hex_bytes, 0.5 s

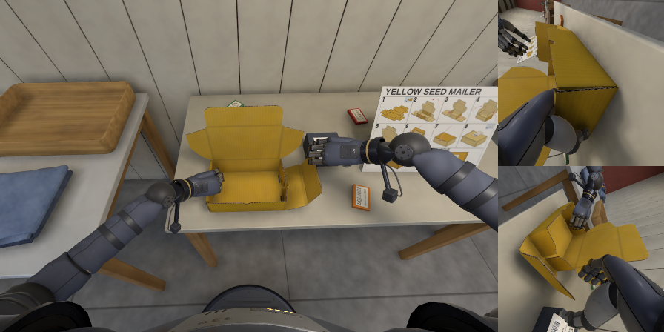R 224 527 390, -5 85 53, -100 -8 3, 62, tips 15 8 124, 21 85 125, 4 85 126, -12 86 122, -28 88 109. L -128 659 392, -2 73 68, -100 2 -5, 3, tips 14 -38 122, 20 -56 123, 0 -56 127, -13 -57 121, -27 -59 109. Base. Head 0 55. Camera 686, 0 82 58, 100 0 0

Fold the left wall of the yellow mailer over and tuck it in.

9435A7A7171E87F8885B0800800800800800800800800800800800800800800800800800800800800800FFF800800800800800800800800800800800800800800800800800800800800
